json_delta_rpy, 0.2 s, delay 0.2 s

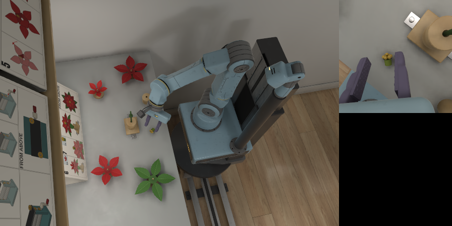R 391 79 58, 38 43 -82, 74 -67 0, 40. Camera 517 626 1337, -16 -41 -90, -97 22 8

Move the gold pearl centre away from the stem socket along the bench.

{"arm": {"position": {"x": -1.9, "y": 2.4, "z": -13.8}, "rotation": {"roll": 0.0, "pitch": 0.0, "yaw": -1.8}, "grip": 0.39}}
